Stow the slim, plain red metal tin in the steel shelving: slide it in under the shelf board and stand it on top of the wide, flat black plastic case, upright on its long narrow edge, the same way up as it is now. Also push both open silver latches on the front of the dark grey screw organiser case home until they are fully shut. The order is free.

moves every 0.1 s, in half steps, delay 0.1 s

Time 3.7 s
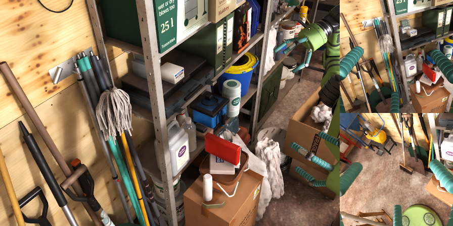C540 R587652489417550474470501595102e655682534 L566645377446507584579470553102e602706304

hold
R493502499499498499500
R483506495494496494500
R462516488487492487500
R439528480480488480500
R418542476474486472500
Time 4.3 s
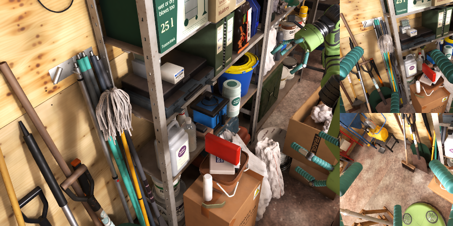C540 R583653488420552469468506594102e655682534 L567645377446507584579470553102e602706304

R402554472470486471500
R395568473466490469500
R392580476463494472500
R398592482460502478500
R404602487459510485500e497500500
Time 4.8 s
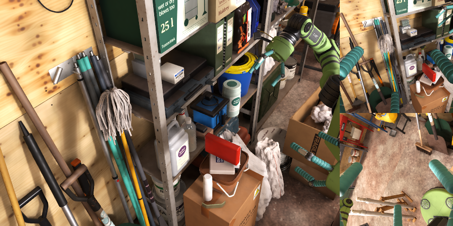C540 R563665482435558450464534587102e648676537 L566645376446507584579470553102e602706304

R416608494459516491500e514508497
R428612500458522498500e520510491
R441612507459526499500e528510491
R452610509459530499500e525510491
R465604513460532498500
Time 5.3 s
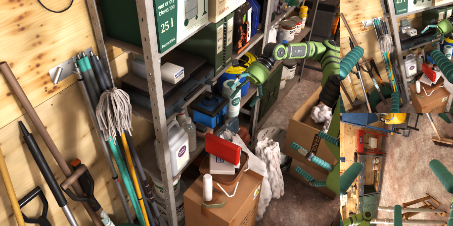C540 R547687481432546443477560576102e649677537 L566645377446507584579470553102e602706304

R476602516460534495500
R486596520463534492500
R493590521464536488500
R503584523467536485500
R512578522467534482500
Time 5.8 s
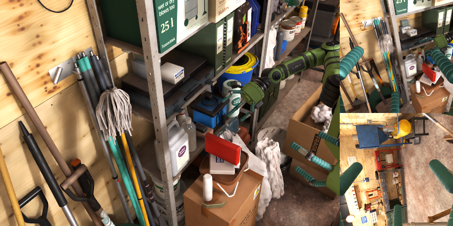C540 R542707484421535449497580560102e653677536 L567645377446507584579470553102e602706304

R517572522471534481500
R522566524474532481500
R524564524477534481500
R527572526480538480500
R532580528484542482500
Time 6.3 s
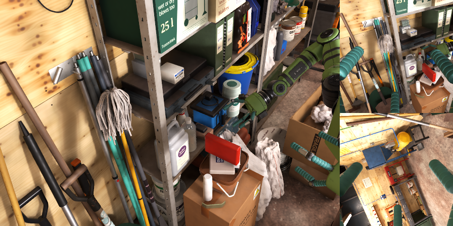C540 R546721489415537461520589541102e649665537 L567645377446507584579470553102e602706304

R536590532490544482500
R539598535496548485500
R537602536501548484500
R539604535507548484500
R539606535510548484500
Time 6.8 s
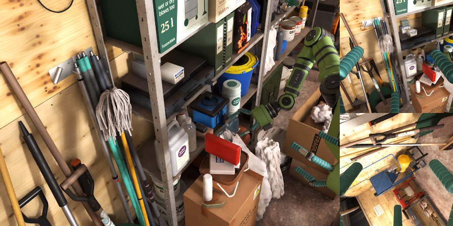C540 R553740495412545486540588526102e637663539 L567645377446507584579470553102e602706304

R542608535514548483500
R539608535517546483500
R539606535518546481500
R539606532517544480500
R539606532515544479500
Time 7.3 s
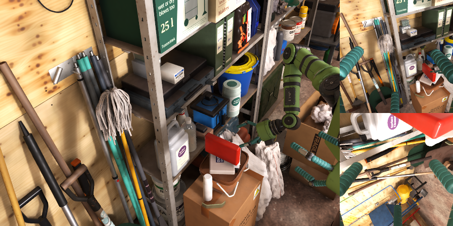C540 R561762502419555519558580518102e618678539 L567645377446507584579470553102e602706304

R539604529515542479500
R536596526515538479500
R527576521511530483500
R520554514507522487500
R511530508503512491500
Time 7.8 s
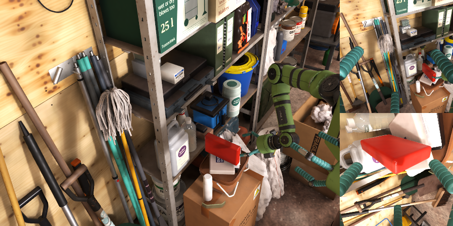C540 R568781507435562544572569508102e602695531 L566645377446507584579470553102e602706304

hold
hold
hold
hold
R492508506
R483516512
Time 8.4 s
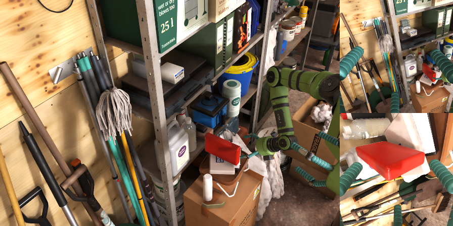C540 R569784508438563547574567506102e601698529 L567645377446507584579470553102e602706304

R468534525500502500500
R457546533
R448556542
R446558545
R451552542
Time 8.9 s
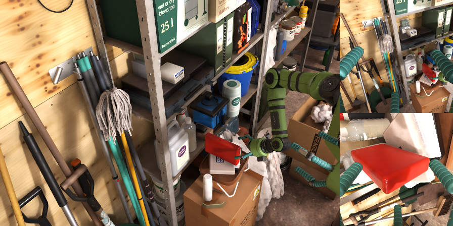C540 R562791513439563548574567506102e599699528 L567645377446507584579470553102e602706304

R458544535
R471530524
R480520514e487506490
hold
hold
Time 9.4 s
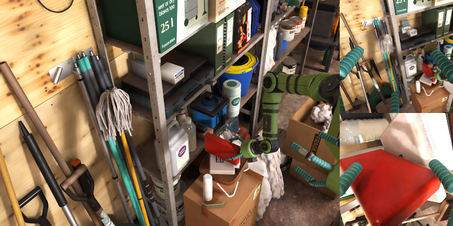C540 R554799520439563548574567506102e596702525 L566645377446507584579470553102e602706304

R499502501
R500500500500500500460
R500500500500500500460
R500500500500500500460
R499500501500500500460
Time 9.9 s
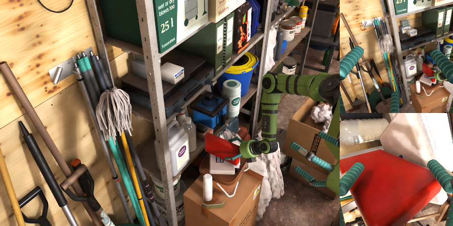C540 R553800520439563548574567506091e595702525 L567645377446507584579470553102e602706304

R499500501500500500460
R499502501500500500490
R499502501500500500490
R499502501500500500490
hold
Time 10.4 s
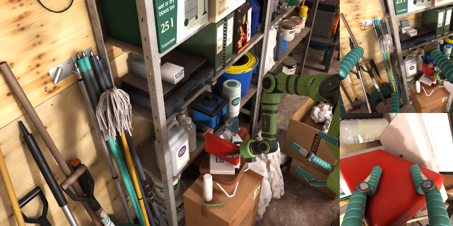C540 R553800520439563548574567506051e595702525 L567645376446507584579470553102e602706304

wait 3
R496486504
R492468506
R485432507
R479398507501502504500
R477370500
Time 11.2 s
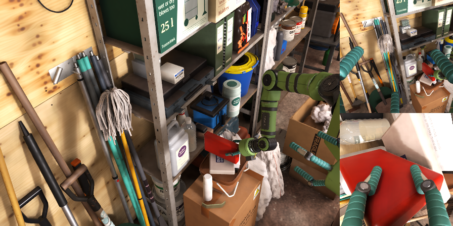C540 R552796521440565547575566505050e597699527 L566645377446507584579470553102e602706304

R479358496501504504500
R477354492
R477354489
R477354489503502503500
R480354489
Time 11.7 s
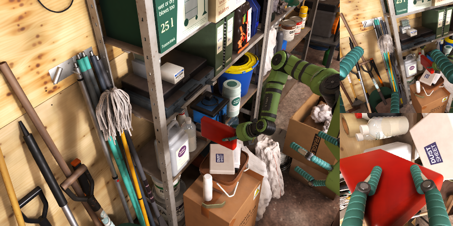C540 R548769520441564548575566503050e607683536 L566645377446507584579470553102e602706304

R483354495503502503500
R486354500501502504500
R489354509e565466510
R492354517501502504500e568474507
R496356527e575482503
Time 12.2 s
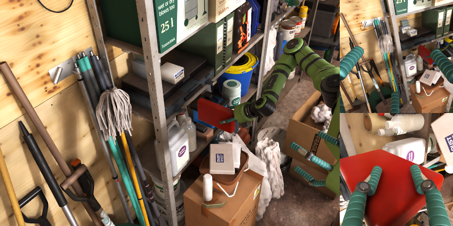C540 R544740519442565549575566502050e619673539 L566645377446507584579470553102e602706304

R499358535
R506364548
R508368561
R504378573
R496386585e545502494
